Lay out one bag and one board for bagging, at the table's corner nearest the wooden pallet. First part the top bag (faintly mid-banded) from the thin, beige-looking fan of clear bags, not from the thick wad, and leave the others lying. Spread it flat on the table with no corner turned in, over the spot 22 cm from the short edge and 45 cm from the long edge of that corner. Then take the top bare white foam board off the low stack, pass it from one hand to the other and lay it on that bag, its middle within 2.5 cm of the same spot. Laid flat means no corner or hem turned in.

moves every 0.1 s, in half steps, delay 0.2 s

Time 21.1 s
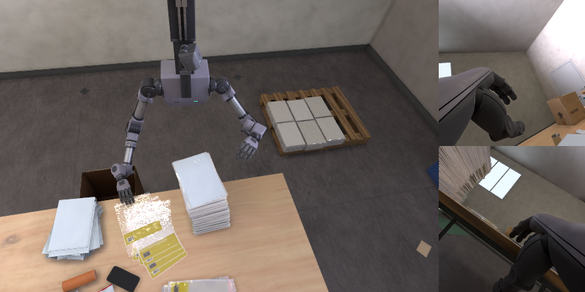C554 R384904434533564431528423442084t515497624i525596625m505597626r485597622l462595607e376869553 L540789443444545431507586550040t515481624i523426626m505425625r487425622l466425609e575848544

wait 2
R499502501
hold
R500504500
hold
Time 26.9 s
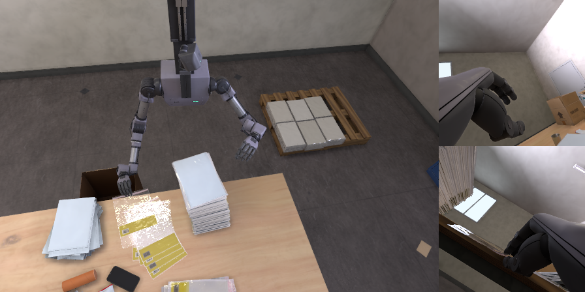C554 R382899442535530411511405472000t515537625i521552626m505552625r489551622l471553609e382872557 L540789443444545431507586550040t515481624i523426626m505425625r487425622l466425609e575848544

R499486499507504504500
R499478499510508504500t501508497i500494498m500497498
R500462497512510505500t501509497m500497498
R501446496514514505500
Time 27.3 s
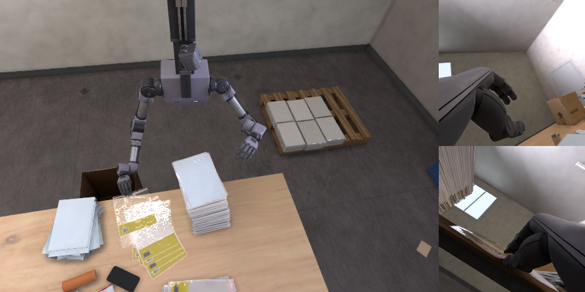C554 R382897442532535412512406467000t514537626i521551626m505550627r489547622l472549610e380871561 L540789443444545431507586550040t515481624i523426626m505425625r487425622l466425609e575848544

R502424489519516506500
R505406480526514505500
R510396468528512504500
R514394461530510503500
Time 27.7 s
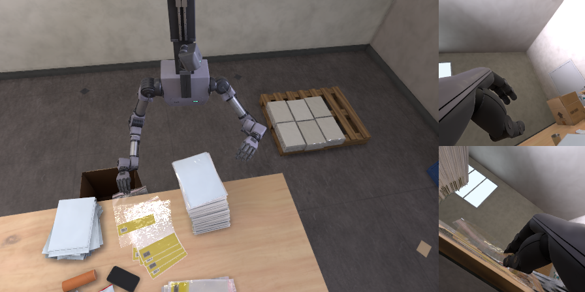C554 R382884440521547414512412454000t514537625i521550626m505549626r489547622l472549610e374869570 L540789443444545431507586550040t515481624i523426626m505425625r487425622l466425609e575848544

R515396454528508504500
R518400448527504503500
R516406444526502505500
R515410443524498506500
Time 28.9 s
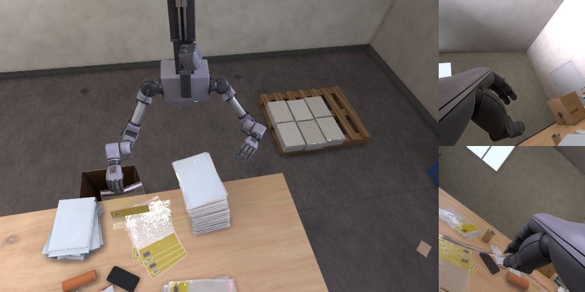C554 R391823410513583446519445419000t514537625i521550626m505549626r489547622l472549610e380850513 L540789443444545431507586550040t515481624i523426626m505425625r487425622l466425609e575849544

R519400471504506501500
R519400474504508501500
R520400475503508500500
R520398475503510500500
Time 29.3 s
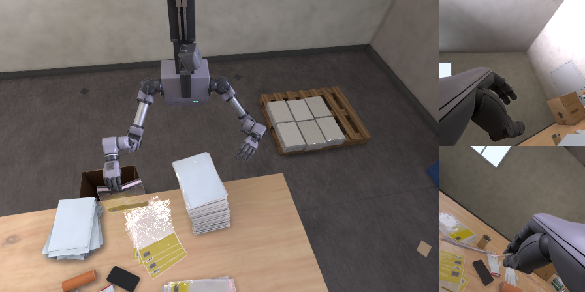C554 R395802403511586449517448416000t514537625i521550626m505549626r489547622l472549610e392834496 L540789443444545431507586550040t515481624i523426626m505425625r487425622l466425609e575849544

R520398475503510500500
R520398475501510501500
R522398476500510500500
R522400476500510500500
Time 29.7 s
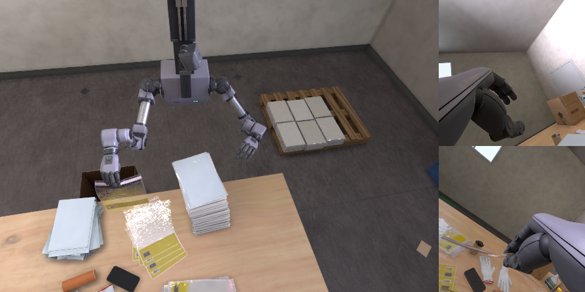C554 R399780398508587451511450414000t514537625i521550626m505549626r489547622l472549610e403814485 L540789443444545431507586550040t515481624i523426626m505425625r487425622l466425609e575849544

R520402478499510501500
R519404479499510501500
R518412481499508501500
R516424485497506500500
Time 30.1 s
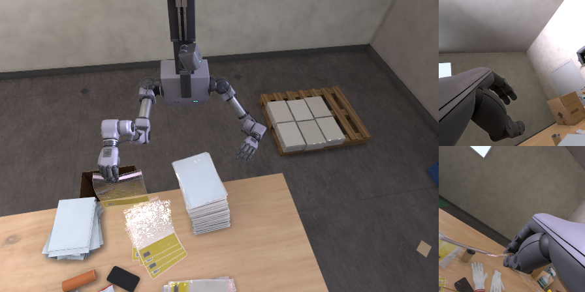C554 R403758393504587451505451413000t514537625i521550626m505549626r489547622l472549610e412791482 L540789443444545431507586550040t515481624i523426626m505425625r487425622l466425609e575849544

R511444488497506500500
R507468493
R504486496
hold
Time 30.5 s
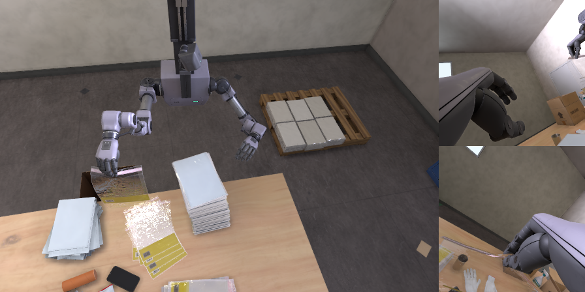C554 R406744390501587450502450413000t514537625i521550626m505549626r489547622l472549610e415777483 L540789443444545431507586550040t515481624i523426626m505425625r487425622l466425609e575849544

R500500500
hold
hold
hold
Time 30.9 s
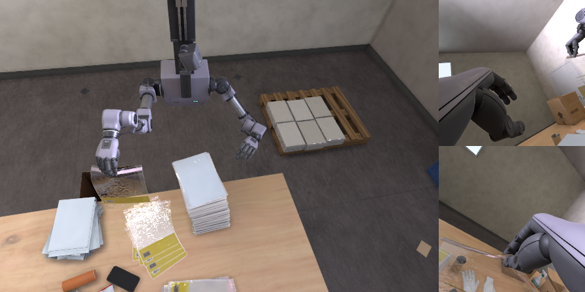C554 R407743390501586450502450414000t514537625i521550626m505549626r489547622l472549610e415777483 L540789443444545431507586550040t515481624i523426626m505425625r487425622l466425609e575848544

B501503500
B504508500
B506514501
B509519502
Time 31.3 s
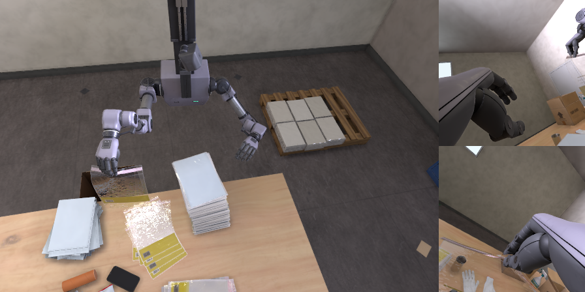C554 R408743389501586450502450414000t514537625i521550626m505549626r489547622l472549610e416777482 L541789443444545431507586550040t515481624i523426626m505425625r487425622l466425609e576848544

B511525502
B514530502
B516535502
B518540502
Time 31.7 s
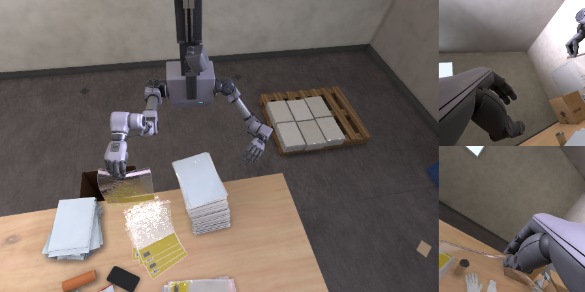C554 R419743385501586450502450414000t514537625i521550626m505549626r489547622l472549610e427777479 L552789440444545430507586550040t515481624i523426626m505425625r487425622l466425609e587848541

B520544503
B522547503
B524552503
B525556503
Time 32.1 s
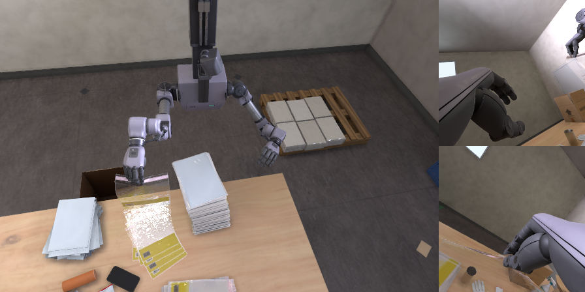C554 R440743379502586450503450414000t514537625i521550626m505549626r489547622l472549610e448777472 L573789434444545430506586550040t515481624i523426626m505425625r487425622l466425609e606848535

B527559504
B528561504
B529564504
B530566505
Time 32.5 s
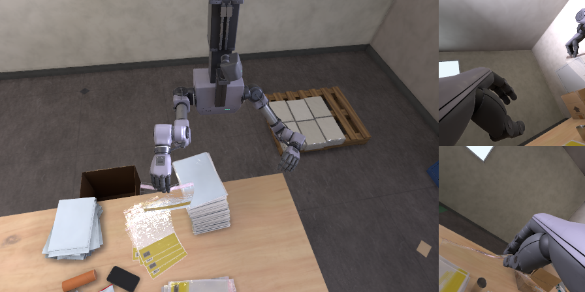C554 R469743370502586450504450414000t514537625i521550626m505549626r489547622l472549610e475777463 L600789427445545429506586550040t515481624i523426626m505425625r487425622l466425609e633848528

B530567505
B530567504
B531567504
B531567504
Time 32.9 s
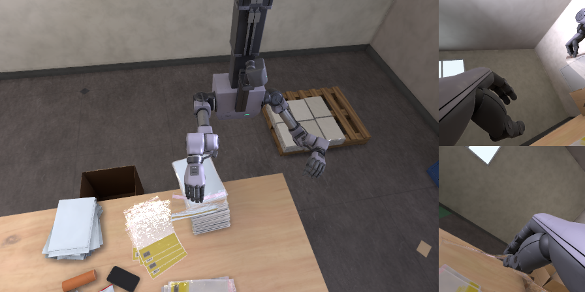C554 R502743360503586450505450414000t514537625i521550626m505549626r489547622l472549610e507777453 L633789418446545429505586550040t515481624i523426626m505425625r487425622l466425609e664848520

B530567504
B529565504
B530565505
B529563505
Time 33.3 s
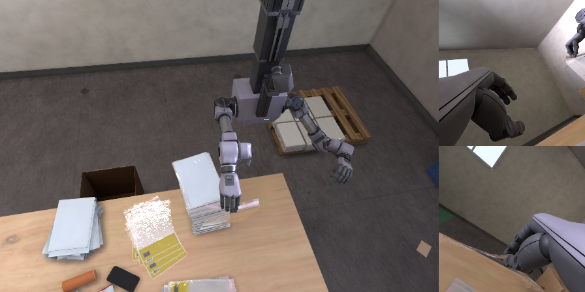C554 R534743350504586450506450414000t514537625i521550626m505549626r489547622l472549610e538777444 L665789411447545428504586550040t515481624i523426626m505425625r487425622l466425609e695848513

B527560504
B526557503
B525554503
B523550503
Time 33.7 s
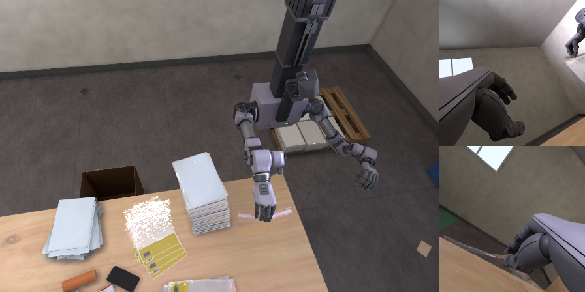C554 R565743342504586450507450414000t514537625i521550626m505549626r489547622l472549610e567777435 L694789404448545427504586550040t515481624i523426626m505425625r487425622l466425609e723848507

B521546503
B519541503
B517538503
B514532502
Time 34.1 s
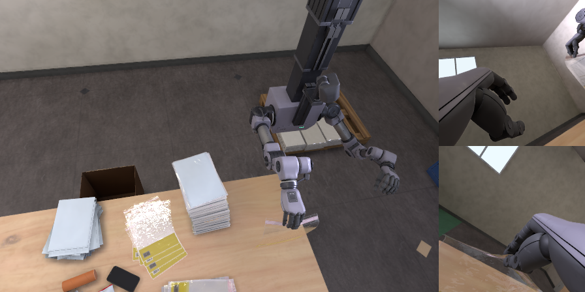C554 R588743336505586450508450414000t514537625i521550626m505549626r489547622l472549610e590777429 L717789399449545427503586550040t515481624i523426626m505425625r487425622l466425609e745848502

B512527502
B510522501
B508517501
B504511501
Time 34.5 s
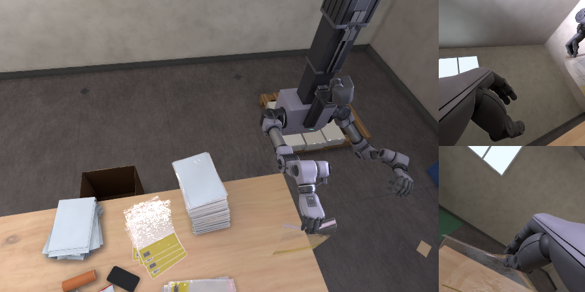C554 R602743332505586450508450414000t514537625i521550626m505549626r489547622l472549610e603777426 L731789396449545426503586550040t515481624i523426626m505425625r487425622l466425609e758848499

B500505501
hold
hold
hold
